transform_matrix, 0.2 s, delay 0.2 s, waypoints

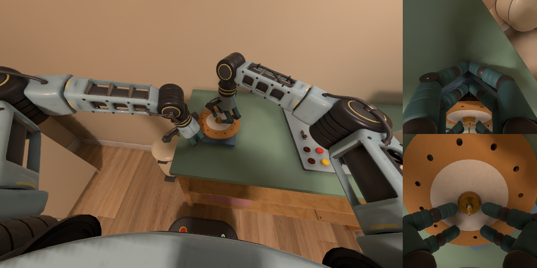R 533 -37 40, 0 0 -100, 70 72 0, 28, tips 19 -22 109, 19 22 109, -19 22 109, -19 -22 109. L 433 66 25, 20 -21 -96, 72 69 0, 0, tips 18 5 130, 19 -8 130, -19 -7 129, -19 6 129. Base. Camera 126 8 459, 60 6 -80, 11 -99 0
right matrix: -0.717 0.697 -0.001 0.533 0.697 0.717 0.002 -0.037 0.002 0.001 -1.000 0.040; gripper: 0.028; thumb: 0.019 -0.022 0.109; index: 0.019 0.022 0.109; middle: -0.019 0.022 0.109; ring: -0.019 -0.022 0.109
left matrix: -0.660 0.724 0.202 0.433 0.692 0.690 -0.211 0.066 -0.292 0.001 -0.956 0.025; gripper: 0.000; thumb: 0.018 0.005 0.130; index: 0.019 -0.008 0.130; middle: -0.019 -0.007 0.129; ring: -0.019 0.006 0.129
base: 0.000 0.000 0.000

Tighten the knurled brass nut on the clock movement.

right matrix: -0.988 0.151 -0.003 0.537 0.151 0.988 0.001 -0.026 0.003 0.001 -1.000 0.039; thumb: 0.019 -0.023 0.109
left matrix: -0.659 0.729 0.185 0.433 0.702 0.684 -0.199 0.067 -0.272 -0.001 -0.962 0.021; thumb: 0.018 0.002 0.129; index: 0.019 -0.005 0.130; middle: -0.019 -0.006 0.129; ring: -0.019 0.003 0.129
base: 0.000 0.000 -0.001
